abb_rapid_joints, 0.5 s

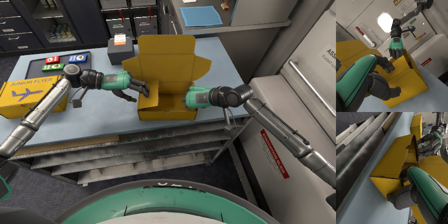R joints 18 35 -40 104 53 -48 -72, 465 -69 34, 59 1 -81, -8 100 -4, 4, tips 13 36 123, 23 55 124, 5 55 123, -10 43 54, -22 42 51. L joints 19 37 -21 82 111 -72 -88, 443 140 79, 8 -56 -82, -6 82 -57, 47, tips 16 -20 125, 23 -82 126, 6 -82 125, -10 -40 63, -21 -39 57. Torso joints 363. Base. Head 4 56. Camera 78 5 557, 54 4 -84, 7 -100 0
T_ROB_R: MoveAbsJ [18.4,35.3,-39.6,104.3,52.8,-48.0,-72.2], vmax, fine, tool0;
T_ROB_R: g_MoveTo 3.9;
T_ROB_R: Set_thumb [13.2,36.4,122.7];
T_ROB_R: Set_index [22.8,55.4,123.8];
T_ROB_R: Set_middle [5.1,55.2,122.8];
T_ROB_R: Set_ring [-10.1,43.4,54.1];
T_ROB_R: Set_little [-22.3,42.0,50.9];
T_ROB_L: MoveAbsJ [18.8,36.6,-21.4,82.1,111.1,-72.2,-87.8], vmax, fine, tool0;
T_ROB_L: g_MoveTo 46.9;
T_ROB_L: Set_thumb [15.8,-20.2,124.9];
T_ROB_L: Set_index [22.7,-81.9,125.7];
T_ROB_L: Set_middle [6.2,-82.2,124.5];
T_ROB_L: Set_ring [-10.1,-40.1,63.5];
T_ROB_L: Set_little [-20.9,-39.0,56.9];
Set_torso [362.8];
Set_base [0.0,0.0,0.0];
Set_head [3.8,56.0];

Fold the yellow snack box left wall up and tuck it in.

T_ROB_R: MoveAbsJ [18.2,34.6,-40.4,101.4,54.1,-46.8,-74.4], vmax, fine, tool0;
T_ROB_R: g_MoveTo 0.0;
T_ROB_R: Set_thumb [18.1,62.7,110.8];
T_ROB_R: Set_index [21.4,46.5,120.3];
T_ROB_R: Set_middle [5.0,47.0,118.7];
T_ROB_R: Set_ring [-9.8,43.1,55.6];
T_ROB_R: Set_little [-21.9,42.0,51.0];
T_ROB_L: MoveAbsJ [18.2,38.3,-26.4,92.0,97.2,-61.8,-82.3], vmax, fine, tool0;
T_ROB_L: g_MoveTo 64.1;
T_ROB_L: Set_thumb [14.7,-8.4,124.7];
T_ROB_L: Set_index [23.7,-88.3,125.7];
T_ROB_L: Set_middle [6.2,-84.4,125.5];
T_ROB_L: Set_ring [-10.2,-40.2,66.0];
T_ROB_L: Set_little [-21.3,-39.1,59.2];
Set_base [0.0,-0.1,0.0];
